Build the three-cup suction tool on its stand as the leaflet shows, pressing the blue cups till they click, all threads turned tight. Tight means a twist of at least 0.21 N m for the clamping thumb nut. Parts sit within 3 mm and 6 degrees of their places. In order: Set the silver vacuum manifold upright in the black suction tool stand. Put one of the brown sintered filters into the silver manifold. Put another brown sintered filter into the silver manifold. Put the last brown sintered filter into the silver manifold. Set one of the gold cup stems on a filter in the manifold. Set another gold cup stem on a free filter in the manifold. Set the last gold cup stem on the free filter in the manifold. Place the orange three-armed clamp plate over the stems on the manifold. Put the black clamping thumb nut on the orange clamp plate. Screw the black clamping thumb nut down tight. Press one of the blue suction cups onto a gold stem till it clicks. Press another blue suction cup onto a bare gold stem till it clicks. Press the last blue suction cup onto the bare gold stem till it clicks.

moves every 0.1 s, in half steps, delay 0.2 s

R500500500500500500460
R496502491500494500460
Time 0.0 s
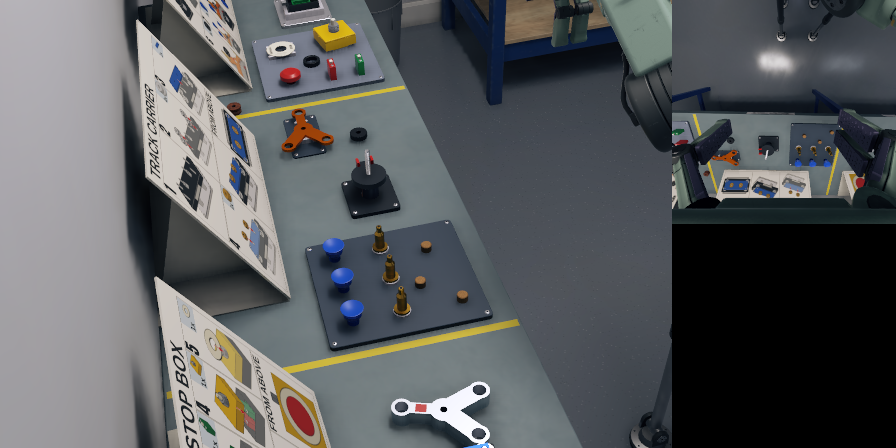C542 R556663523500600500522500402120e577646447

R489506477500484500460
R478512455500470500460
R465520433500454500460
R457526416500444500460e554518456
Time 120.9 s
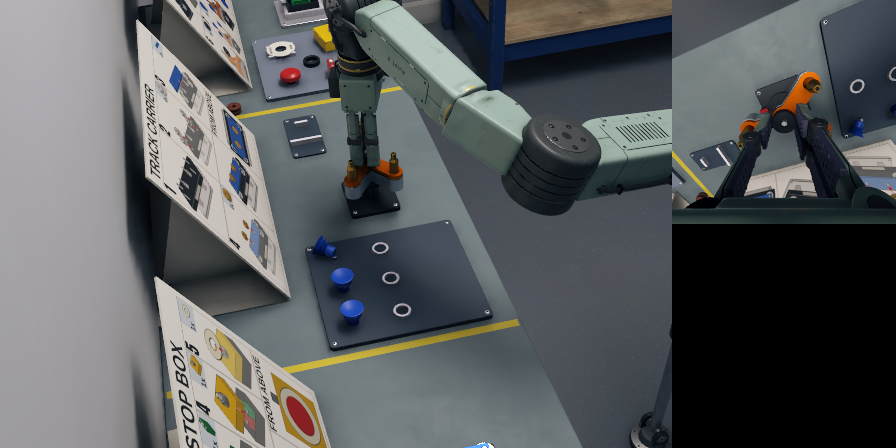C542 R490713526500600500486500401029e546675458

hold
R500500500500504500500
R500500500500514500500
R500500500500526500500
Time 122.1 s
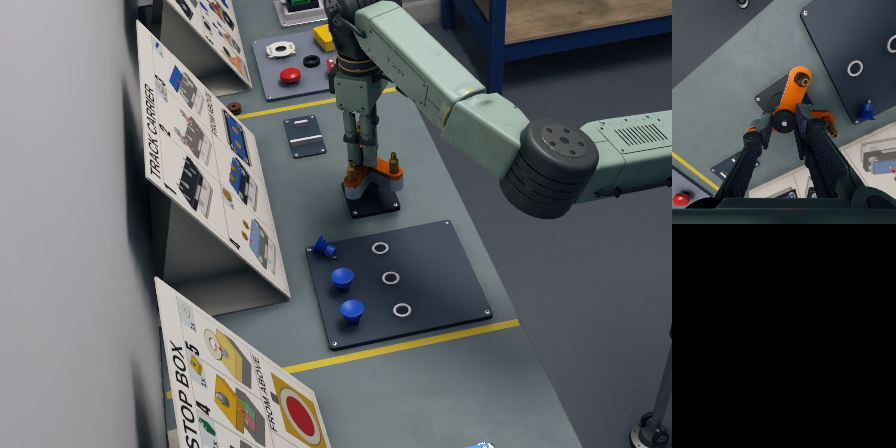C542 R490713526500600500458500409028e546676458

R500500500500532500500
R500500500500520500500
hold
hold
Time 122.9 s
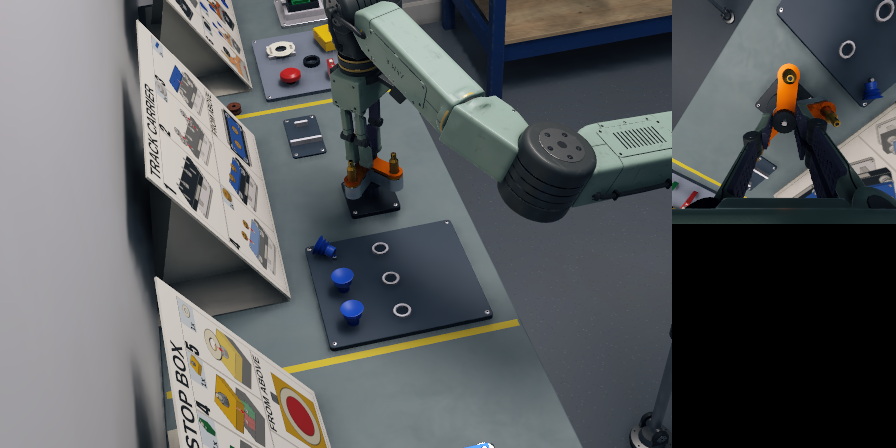C542 R490713525500600500440500420033e545678458

R501500502500494500500
R501500502500472500500
R500500500500448500500
R500500500500436500500
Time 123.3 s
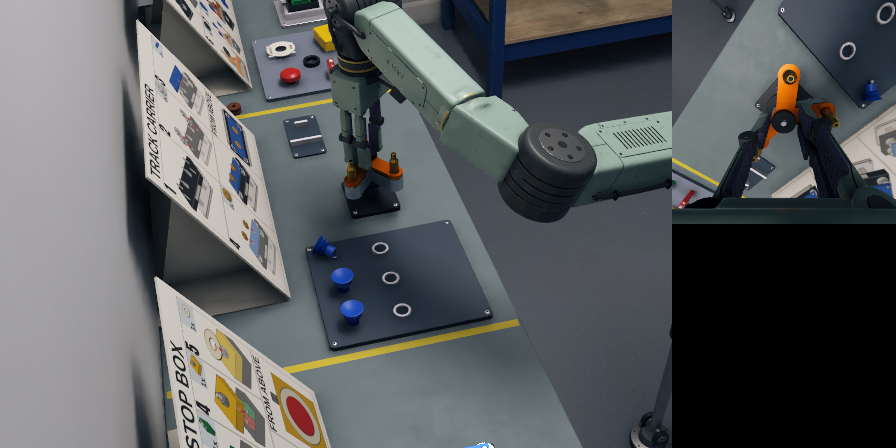C542 R490714526500600500448500415036e545677458

R500500500500438500464
R500500500500462500500
hold
hold
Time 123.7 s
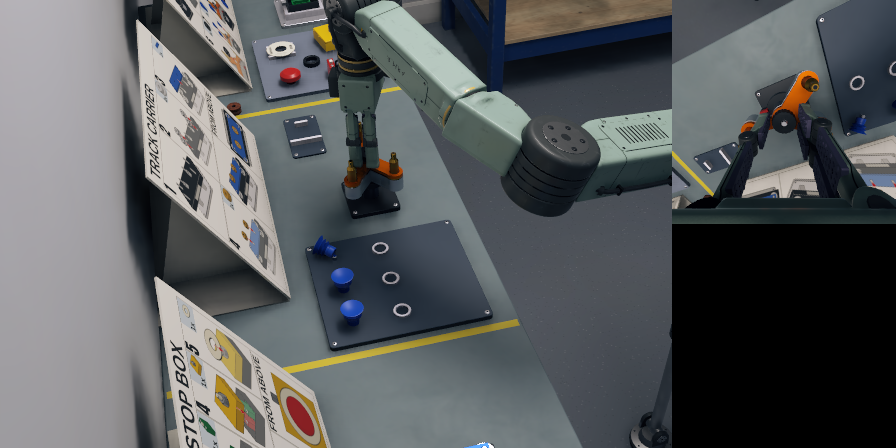C542 R490714526500600500485500401031e546675458

R500500500500500500500
hold
R500500500500502500500
R500500500500514500500
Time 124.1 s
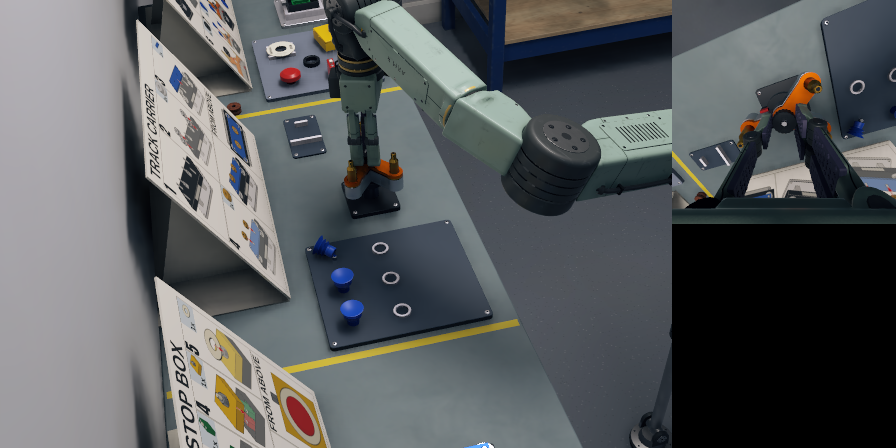C542 R490714526500600500486500401028e546675458

R500500500500526500500
R500500500500532500500
R500500500500532500500
R500500500500520500500
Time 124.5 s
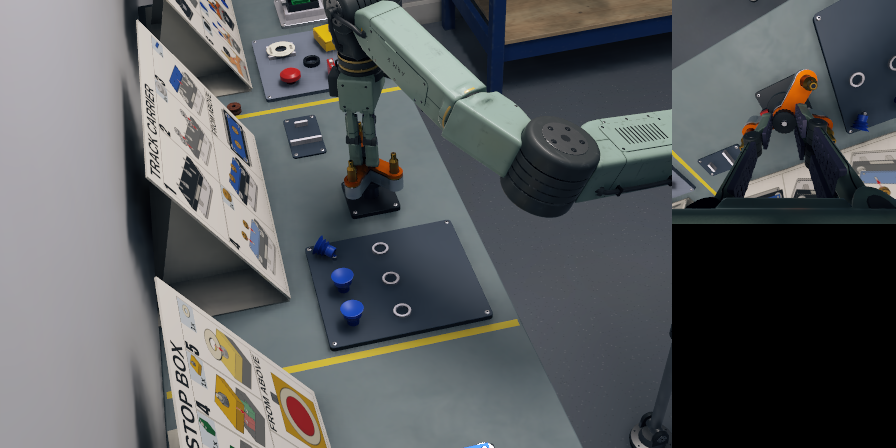C542 R490714526500600500470500404028e546676458

hold
hold
R500500500500514500500
R500500500500528500500
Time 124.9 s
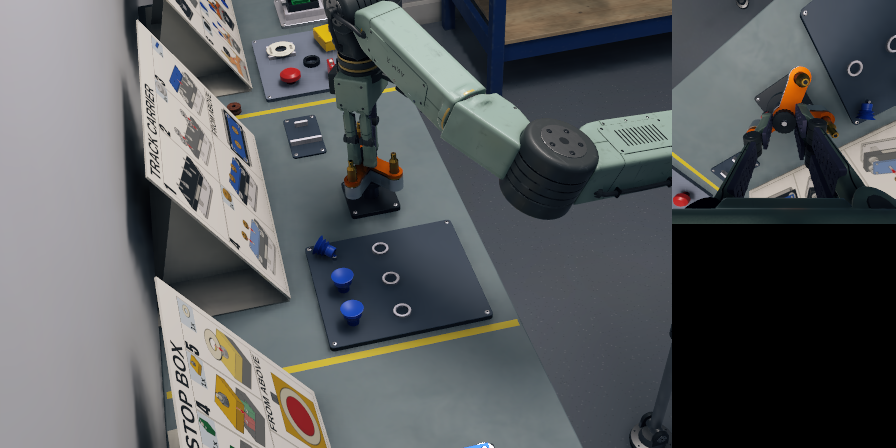C542 R490714526500600500462500407028e546676458

R500500500500532500500
R500500500500532500500
R500500500500520500500
hold
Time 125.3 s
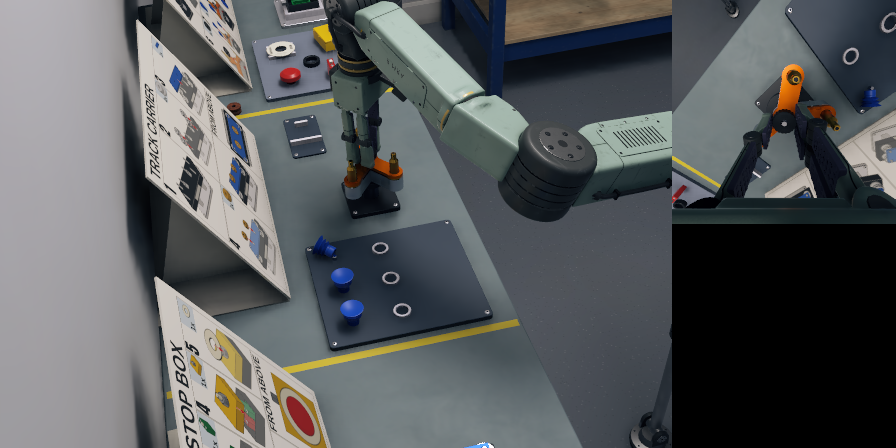C542 R490714526500600500443500418028e545678458

hold
R500500500500500500510
R500500500500500500508
hold
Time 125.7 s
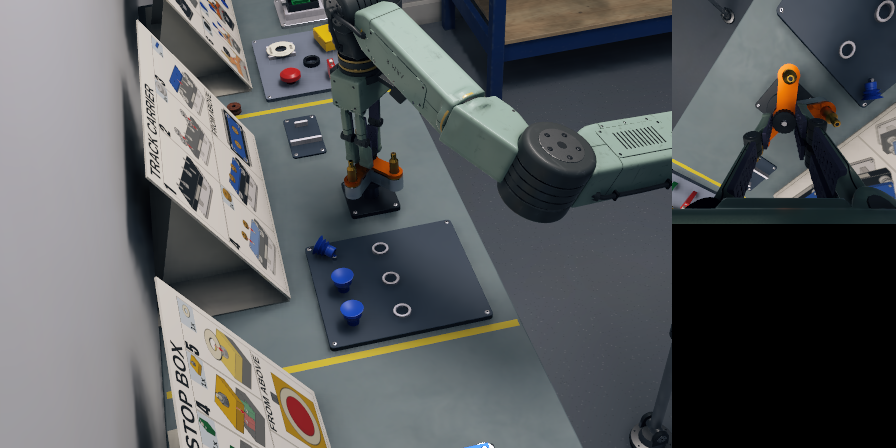C542 R490714526500600500440500420028e545678458

hold
R500500500500496500500
R500500500500472500500
R500500500500448500500
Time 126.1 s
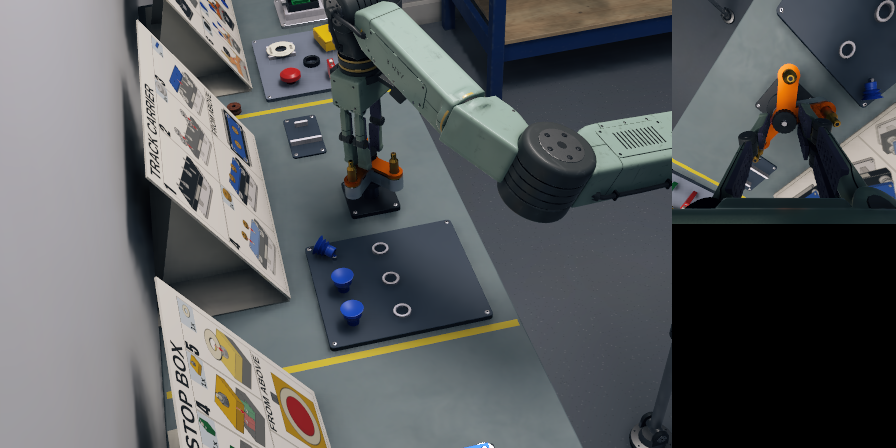C542 R491714526500600500441500419036e545678458

R499500498500436500500
R500500500500438500464
R500500500500462500500
hold
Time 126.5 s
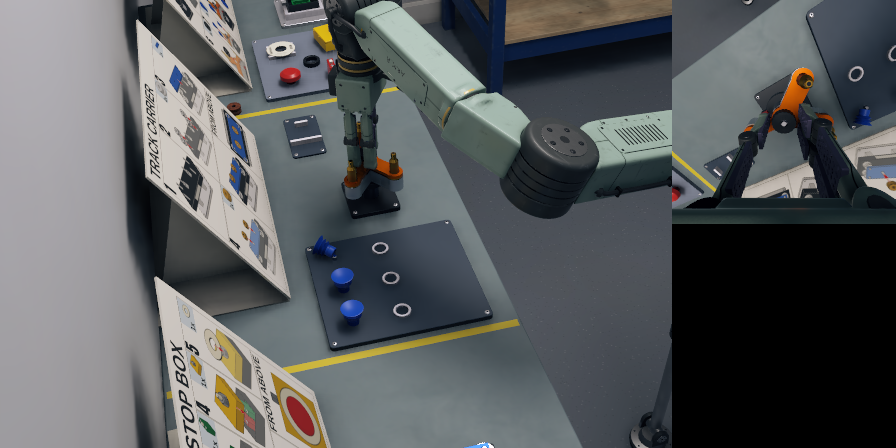C542 R490714526500600500480500402035e546675458

hold
R500500500500500500500
hold
R500500500500502500500
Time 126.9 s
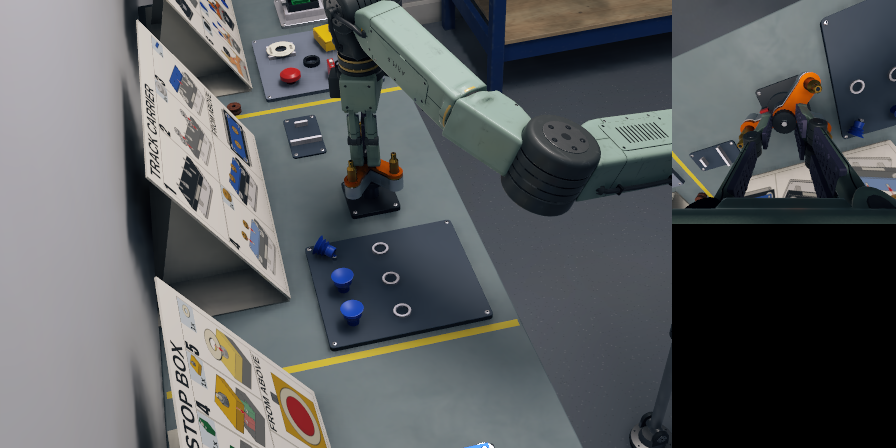C542 R490714526500600500486500401028e546675458

R500500500500514500500
R500500500500528500500
R500500500500532500500
R500500500500530500500
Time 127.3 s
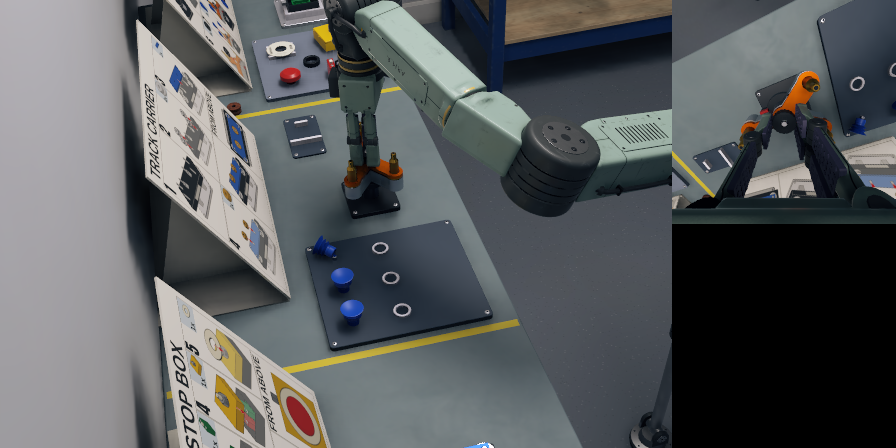C542 R490714526500600500476500403028e546676458

R500500500500520500500
hold
hold
R500500500500514500500
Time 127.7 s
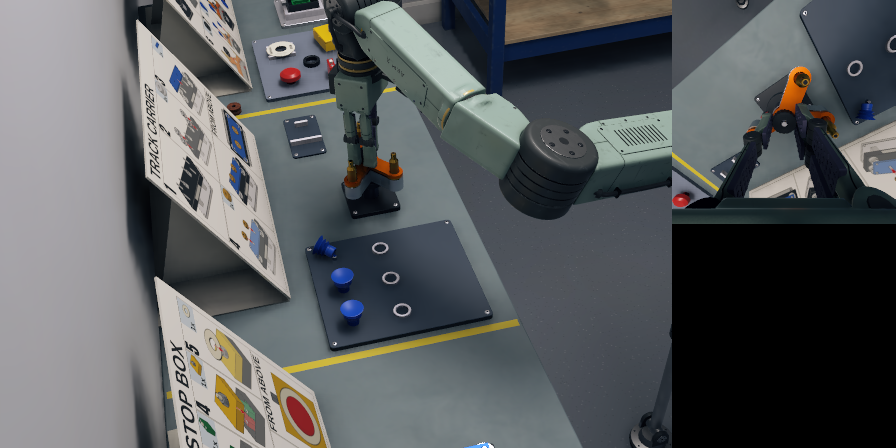C542 R491714526500600500461500408028e546676458

R500500500500528500500
R500500500500532500500
R500500500500530500500
R500498500500520500500
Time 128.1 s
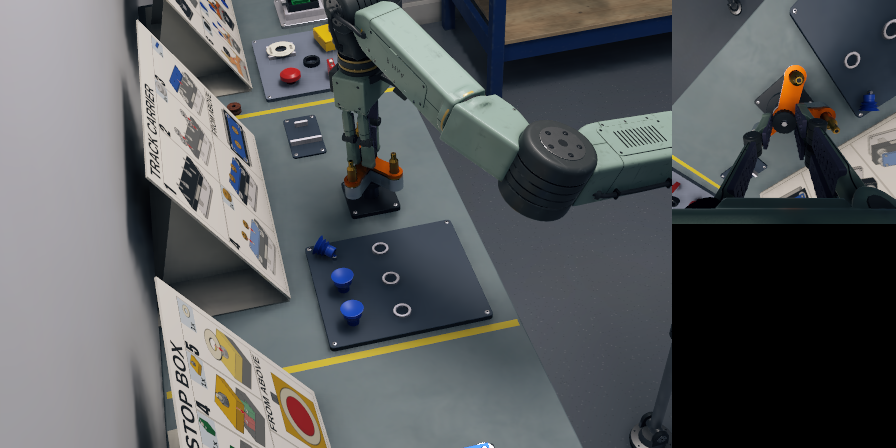C542 R491714526500600500447500415028e545677458

hold
hold
hold
hold
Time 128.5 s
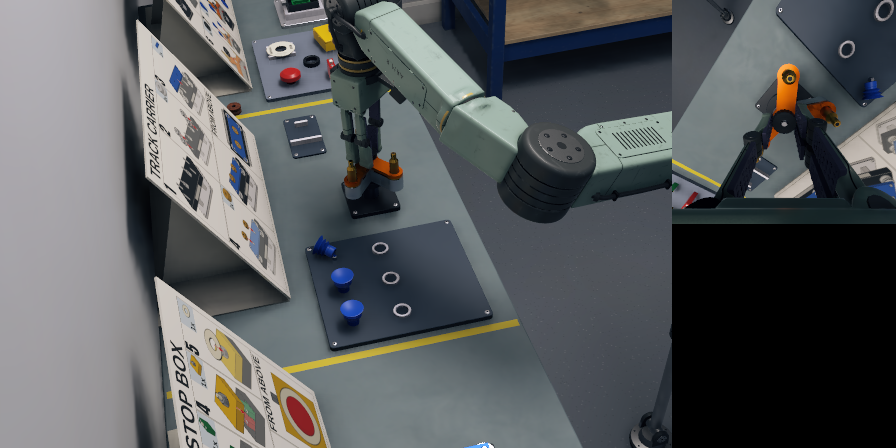C542 R491714526500600500440500420028e545678458

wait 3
R500496500500500500510
R500496500500500500508
R500498500
hold
R500502500500484500500
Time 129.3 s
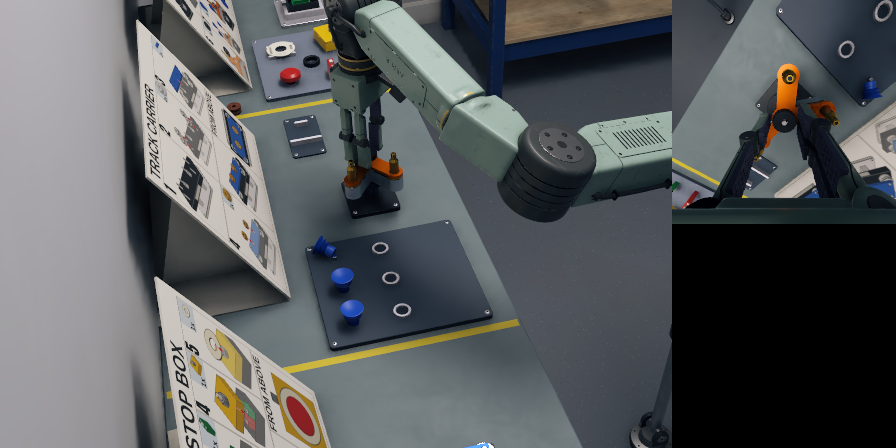C542 R490713526500600500440500420036e545678459

R500500500500458500500
R500500500500440500500
R500500500500432500500
R500500500500448500464
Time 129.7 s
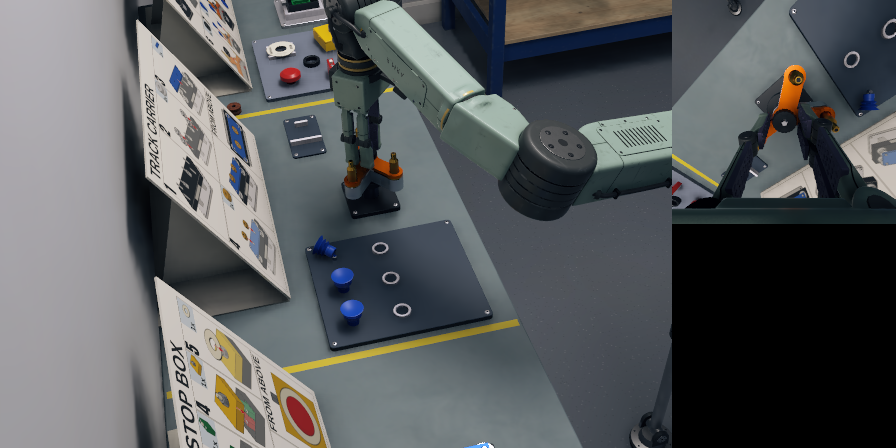C542 R490713526500600500463500407036e546676459

R500500500500476500500
hold
hold
hold
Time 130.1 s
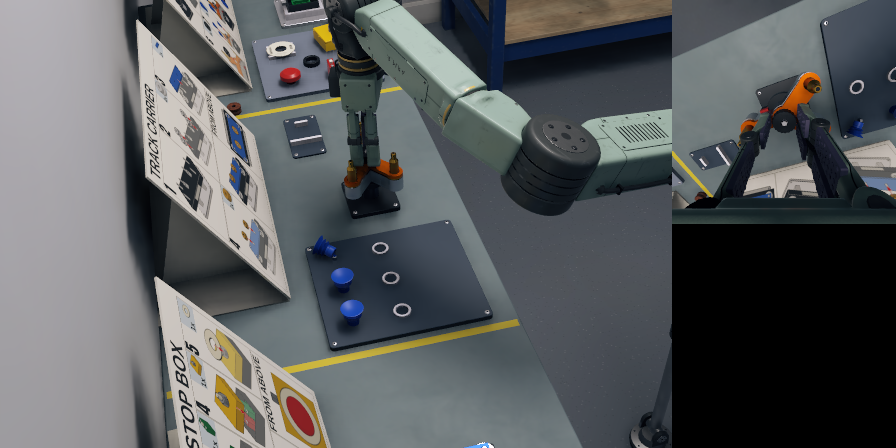C542 R490713526500600500486500401029e546675458

hold
hold
hold
R500500500500508500500
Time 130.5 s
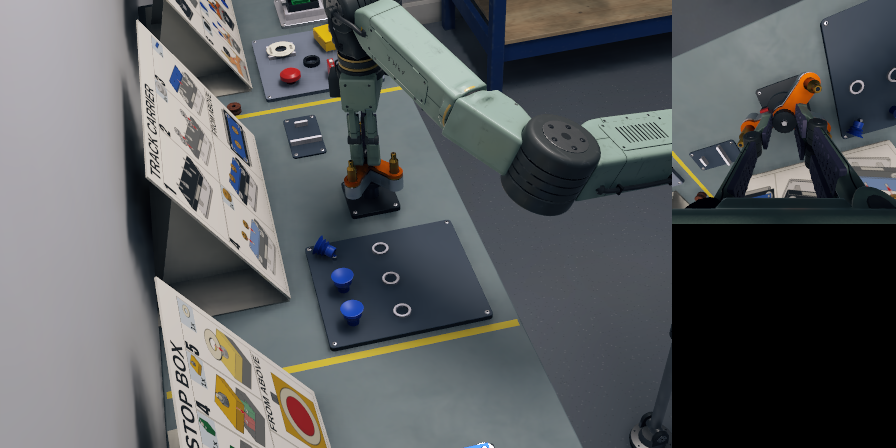C542 R490713526500600500486500401028e546675458

R500500500500520500500
R500500500500530500500
R500500500500534500500
R500500500500526500500
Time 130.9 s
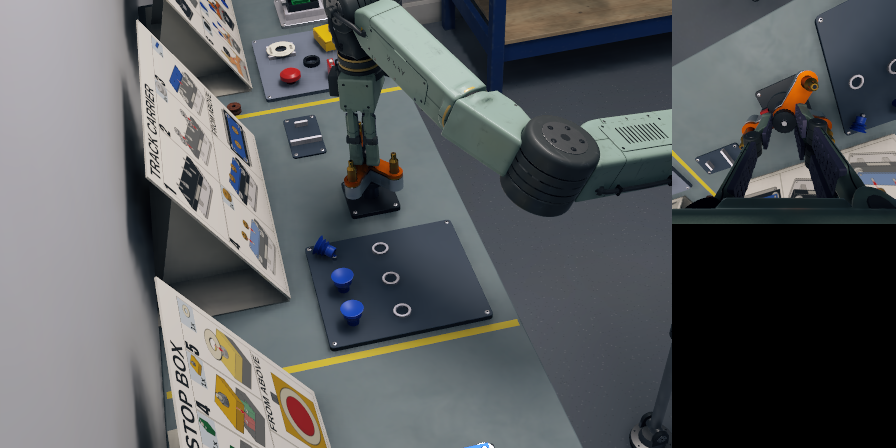C542 R490713526500600500473500404028e546676458

R500500500500512500500
hold
hold
hold
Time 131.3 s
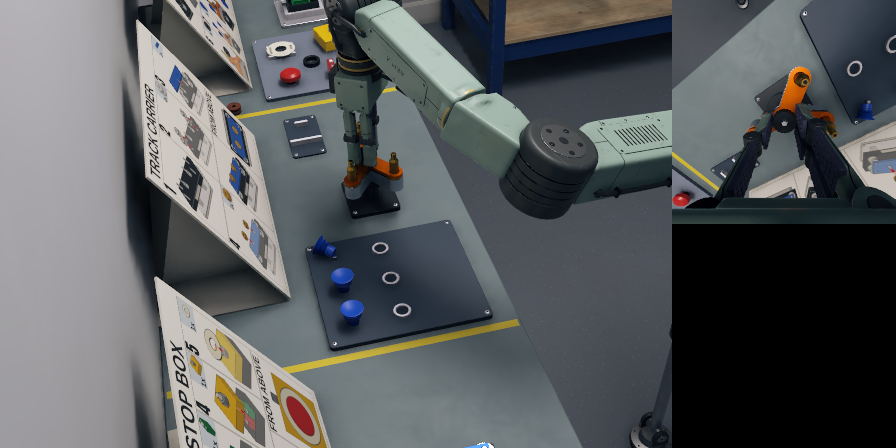C542 R491713526500600500462500407028e546676458

hold
R500502500
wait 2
R500502500500514500500
R500502500500528500500
R500502500500534500500
R500502500500532500500
R500502500500520500500
